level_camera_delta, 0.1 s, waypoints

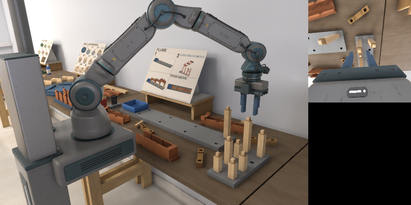R 347 357 912, 0 100 0, 66 0 -75, 38. Base. Camera 548, -2 32 95, 100 5 0

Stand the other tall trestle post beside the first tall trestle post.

R499505500500500500500 B500500500
